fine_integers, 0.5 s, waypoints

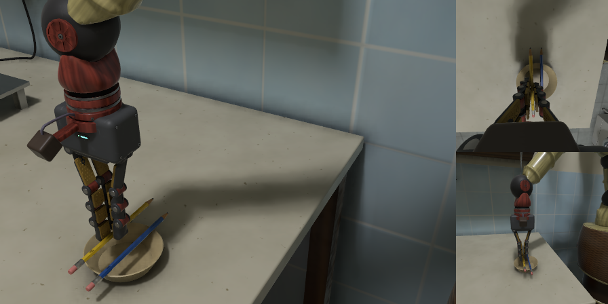R 358 524 62, 0 0 -100, -71 -71 0, 6. Camera -210 516 515, 82 -22 -53, -27 -96 -1
35832,52354,6247,29020,-11977,-15,593

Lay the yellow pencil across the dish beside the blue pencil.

35947,52422,4405,29014,-11985,-20,0
